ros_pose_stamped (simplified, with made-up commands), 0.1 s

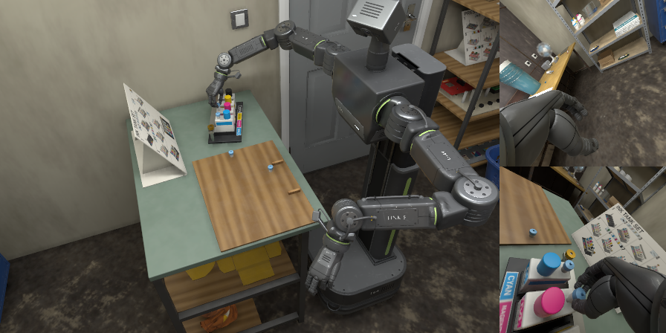R 483 -540 134, 0 0 -100, 87 50 0, 13, tips 11 24 104, 20 49 105, 4 51 106, -9 36 47, -18 35 43. L 471 488 230, 0 0 -100, -82 -57 0, 39, tips 13 -13 105, 20 -65 106, 6 -65 105, -9 -34 56, -18 -33 50. Base. Camera 733 930 1127, -18 -70 -69, -95 31 -7
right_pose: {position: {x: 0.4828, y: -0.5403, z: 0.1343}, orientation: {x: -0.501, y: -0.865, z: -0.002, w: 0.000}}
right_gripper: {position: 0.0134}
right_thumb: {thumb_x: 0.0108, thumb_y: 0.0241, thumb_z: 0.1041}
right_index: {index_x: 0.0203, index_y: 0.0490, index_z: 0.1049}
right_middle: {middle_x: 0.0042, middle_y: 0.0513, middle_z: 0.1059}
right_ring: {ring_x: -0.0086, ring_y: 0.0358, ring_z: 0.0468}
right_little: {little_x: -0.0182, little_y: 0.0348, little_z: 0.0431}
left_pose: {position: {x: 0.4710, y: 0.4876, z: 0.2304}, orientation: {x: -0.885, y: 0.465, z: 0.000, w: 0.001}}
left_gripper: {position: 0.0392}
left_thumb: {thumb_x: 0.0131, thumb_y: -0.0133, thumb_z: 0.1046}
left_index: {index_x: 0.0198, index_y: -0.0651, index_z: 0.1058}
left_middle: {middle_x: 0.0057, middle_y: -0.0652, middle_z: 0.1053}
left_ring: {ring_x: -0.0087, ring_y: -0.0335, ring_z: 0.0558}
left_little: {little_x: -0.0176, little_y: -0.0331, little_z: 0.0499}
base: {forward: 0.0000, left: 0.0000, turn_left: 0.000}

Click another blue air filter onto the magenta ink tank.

right_pose: {position: {x: 0.4836, y: -0.5391, z: 0.1317}, orientation: {x: -0.501, y: -0.865, z: -0.003, w: 0.001}}
right_gripper: {position: 0.0001}
right_thumb: {thumb_x: 0.0157, thumb_y: 0.0471, thumb_z: 0.0960}
right_index: {index_x: 0.0181, index_y: 0.0392, index_z: 0.1010}
right_middle: {middle_x: 0.0042, middle_y: 0.0382, middle_z: 0.0997}
right_ring: {ring_x: -0.0090, ring_y: 0.0354, ring_z: 0.0471}
right_little: {little_x: -0.0177, little_y: 0.0340, little_z: 0.0439}
left_pose: {position: {x: 0.4713, y: 0.4871, z: 0.2308}, orientation: {x: -0.885, y: 0.465, z: 0.000, w: 0.001}}
left_gripper: {position: 0.0395}
left_thumb: {thumb_x: 0.0132, thumb_y: -0.0134, thumb_z: 0.1046}
left_index: {index_x: 0.0198, index_y: -0.0649, index_z: 0.1058}
left_middle: {middle_x: 0.0058, middle_y: -0.0659, middle_z: 0.1054}
left_ring: {ring_x: -0.0087, ring_y: -0.0334, ring_z: 0.0557}
left_little: {little_x: -0.0180, little_y: -0.0332, little_z: 0.0492}
base: {forward: -0.0001, left: 0.0000, turn_left: 0.000}
